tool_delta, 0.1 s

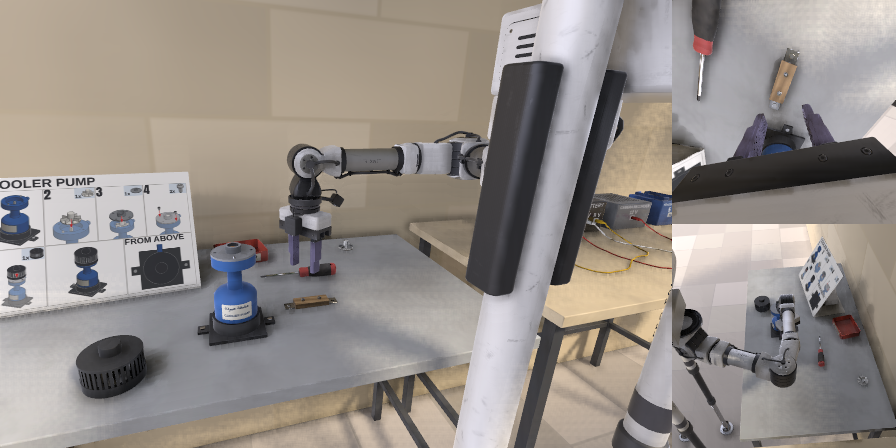R -58 330 741, 0 100 0, 78 0 -63, 50. Base. Camera 441, 1 31 95, 100 -4 0

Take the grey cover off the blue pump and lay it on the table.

R461486447500500453500 B500500500
